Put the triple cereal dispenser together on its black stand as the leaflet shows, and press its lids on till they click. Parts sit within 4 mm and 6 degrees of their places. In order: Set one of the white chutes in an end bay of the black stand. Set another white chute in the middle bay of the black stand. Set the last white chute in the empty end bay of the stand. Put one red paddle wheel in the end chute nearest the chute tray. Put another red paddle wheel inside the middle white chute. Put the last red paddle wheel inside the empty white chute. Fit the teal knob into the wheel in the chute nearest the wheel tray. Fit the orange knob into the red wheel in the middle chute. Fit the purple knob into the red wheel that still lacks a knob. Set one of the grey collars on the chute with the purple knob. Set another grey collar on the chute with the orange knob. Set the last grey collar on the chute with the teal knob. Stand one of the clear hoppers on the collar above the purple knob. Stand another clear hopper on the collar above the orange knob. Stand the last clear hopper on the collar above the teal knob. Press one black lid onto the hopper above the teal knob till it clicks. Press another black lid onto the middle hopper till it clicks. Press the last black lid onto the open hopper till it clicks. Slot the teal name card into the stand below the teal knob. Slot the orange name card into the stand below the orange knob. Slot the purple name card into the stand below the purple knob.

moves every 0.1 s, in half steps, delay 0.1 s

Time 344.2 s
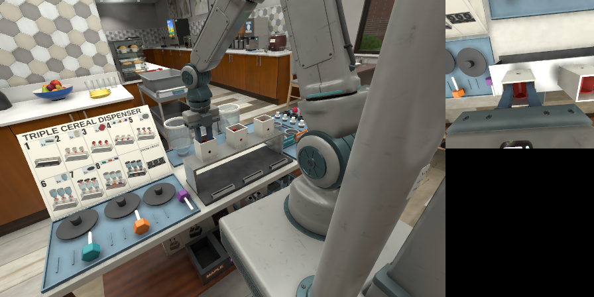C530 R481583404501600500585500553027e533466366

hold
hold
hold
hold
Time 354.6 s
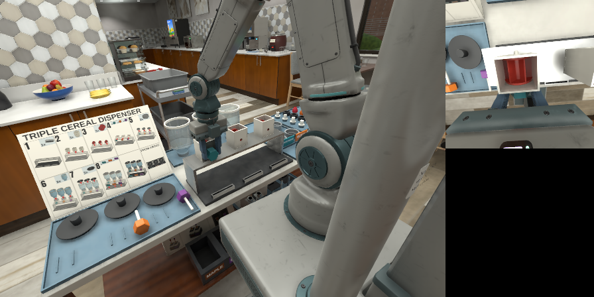C530 R486588395499600502585499553042e534464361

hold
hold
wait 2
R500478500
R500456500
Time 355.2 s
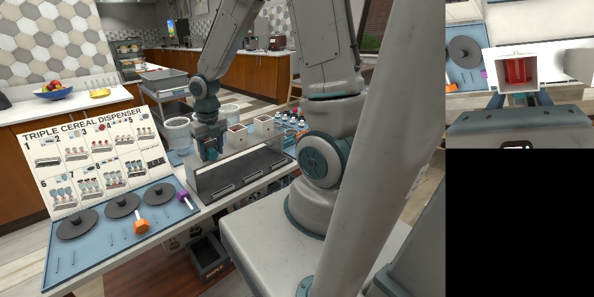C530 R486588395499600502585499553056e534464361

R499448497
R494456489
R478474466
R461488439498500499500
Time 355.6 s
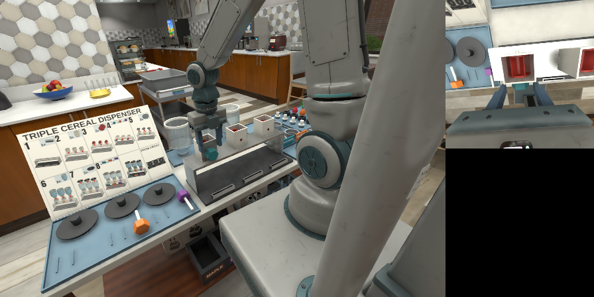C530 R486580394499600502585499553056e538462354

R448504416
R442510409
R436516408
R432516411497500501500
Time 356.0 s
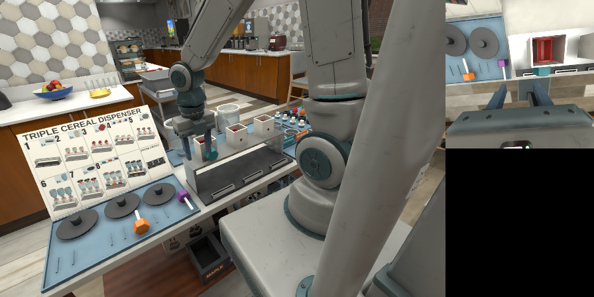C530 R476579380500600502585499553056e535462351

R422518419
R416518428
R407518439498500499500e427530531
R403520448e420536532
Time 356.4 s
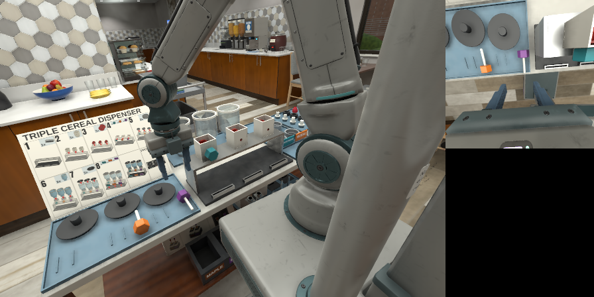C530 R461583363500600501585500553056e525465354

R402528459
R406540465
R422558474
R440572482
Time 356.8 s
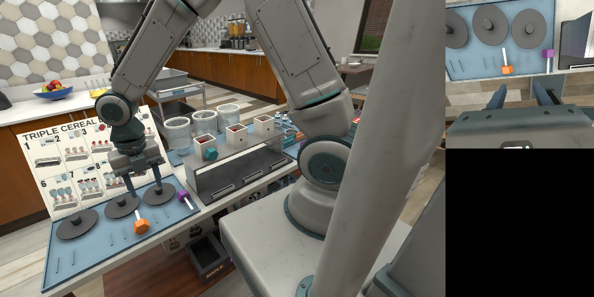C530 R442588354500600501585499553056e508473359

R463580490499502502500
R477580492
R490566498
R498546499
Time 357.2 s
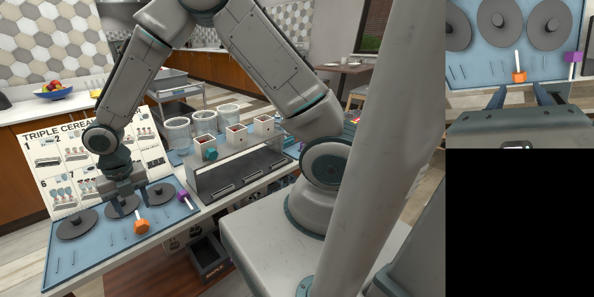C530 R432603351500600500585500553056e494483361

R502522501
R502508501
hold
hold
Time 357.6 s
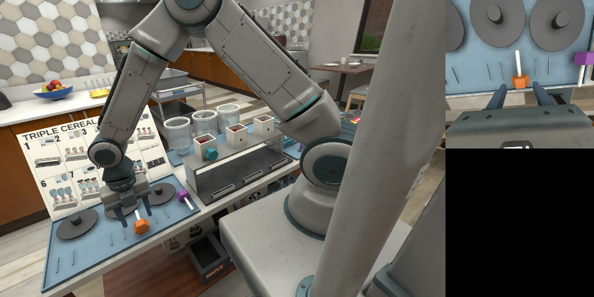C530 R432610351500600500585500553056e490486361

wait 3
R502522501500498500500
R503542499
R503550499499498497500
R503540499
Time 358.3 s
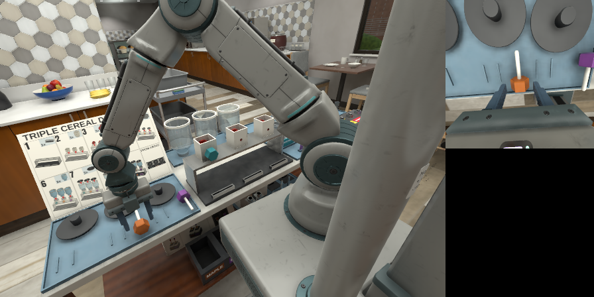C530 R432615351500600500584500554056e488488361

R502524501
hold
R500500500
R500498500502498501479
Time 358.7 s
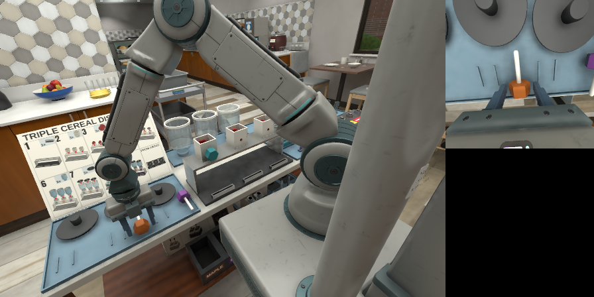C530 R432619351501600500584500554056e485492362

hold
R500500500500500500500
R502500501
R502500501500500500492
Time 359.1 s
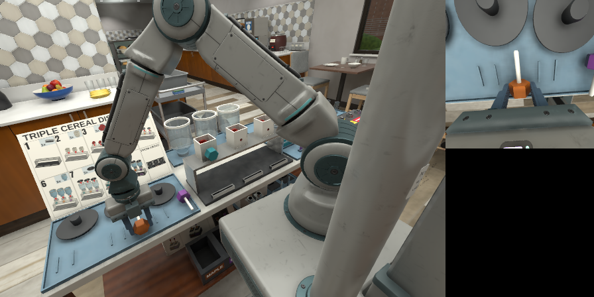C530 R432619351500600500584500554042e485491361

hold
hold
R500476500
R502450501e529474509
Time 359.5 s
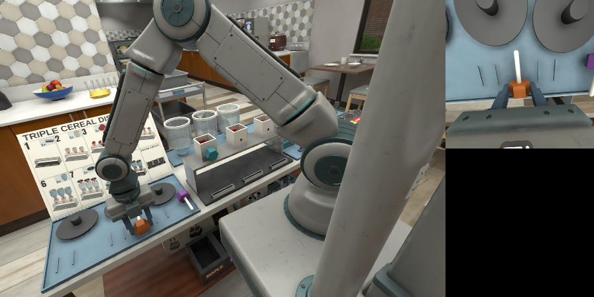C530 R433619351501600500584499554042e485491361

R504424502e545460507
R510414502
R516410503
R525410507
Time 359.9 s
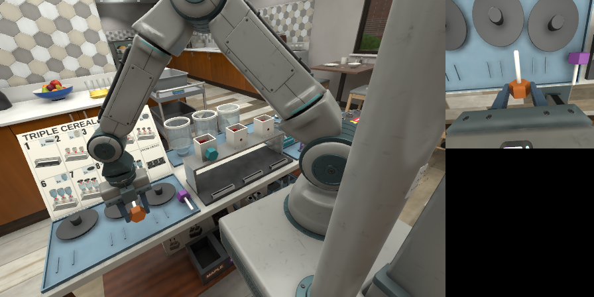C530 R434604351500600501584500554042e493484362

R537414510
R549418513
R570428516
R587440521
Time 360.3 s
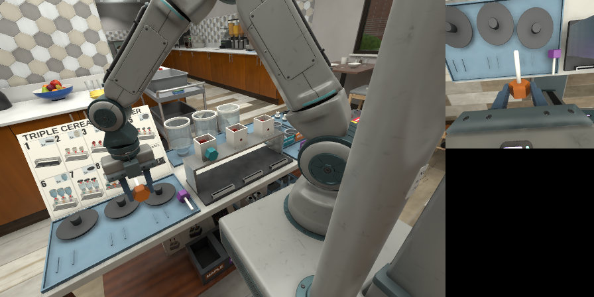C530 R442587353500600501584500554042e507474359

R602458526
R606474527
R609486531
R609492535
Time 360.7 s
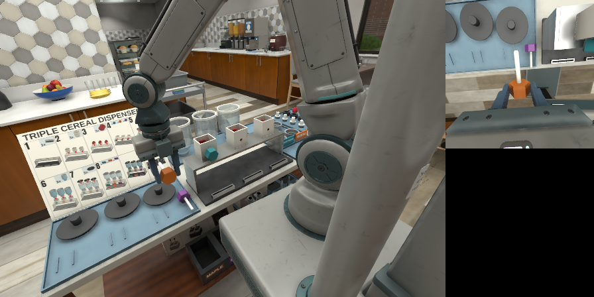C530 R459580358500600501584500554042e526464353

R608492542
R604492546
R601492554
R599494557
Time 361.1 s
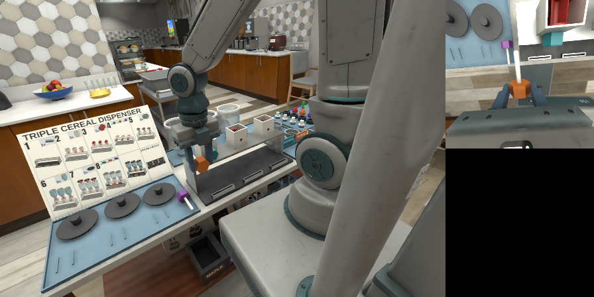C530 R484578366500600500584500554042e541460341

R596492565
R593492567
R590492573
R588494577
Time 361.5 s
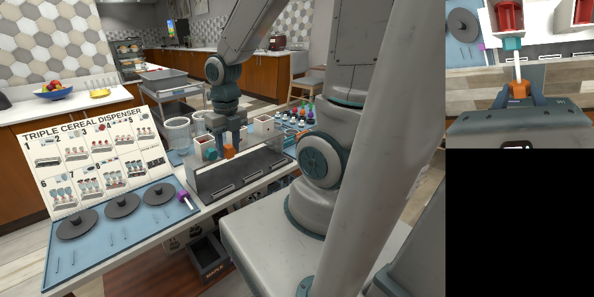C530 R503576379500600500584500554042e548459333

R586496578501502498500
R581500573
R567508561
R550514544
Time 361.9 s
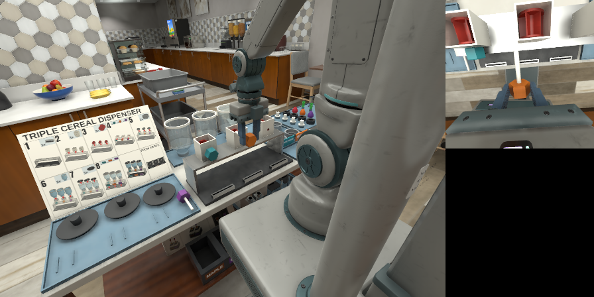C530 R520576393500600499585500553042e549459335

R526522525
R510524511
R501518503
hold
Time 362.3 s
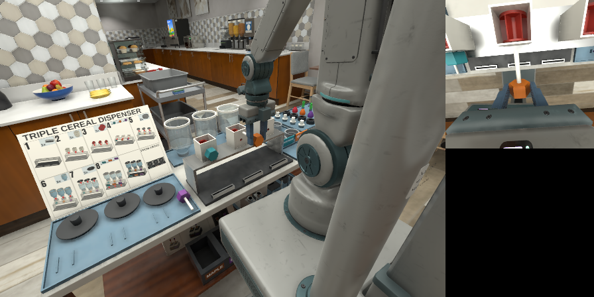C530 R524580398501600500585500553042e548459341

hold
hold
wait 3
R499514502
R497526503
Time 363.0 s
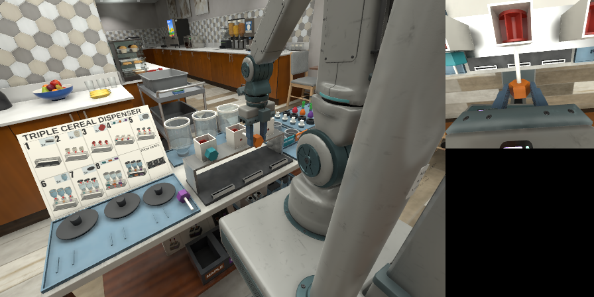C530 R524581398501600500585499553042e548459342

R496536505
R495532506499500502500
R493524510
R488512517
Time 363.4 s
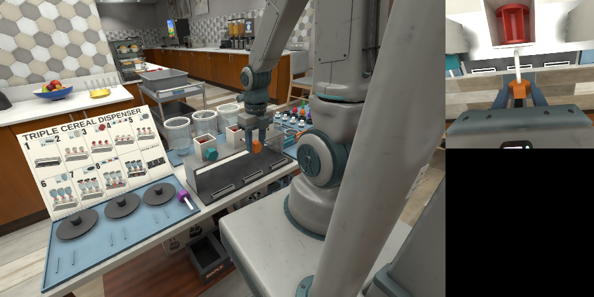C530 R523587399500600499585500553042e546460348

R482504525
R481500529
R482500531
R482500531
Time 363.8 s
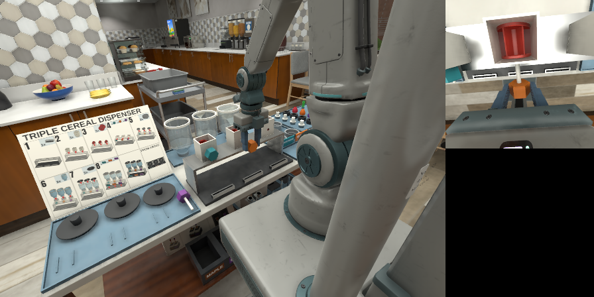C530 R520588404500600499585500553042e544461354

R480500530
R480500530
R482502527504500502500
R485502524505500502500
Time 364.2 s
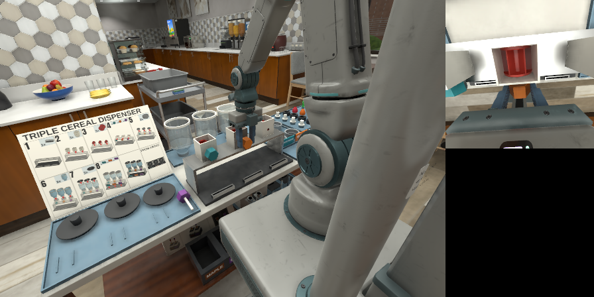C530 R516588410500600499585500553042e542463359

R492502514
hold
hold
hold
R501502498500500500514
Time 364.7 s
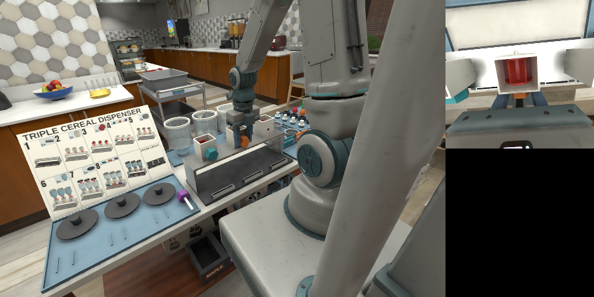C530 R515588412499600502585500553042e541463361

hold
R500500500
hold
hold
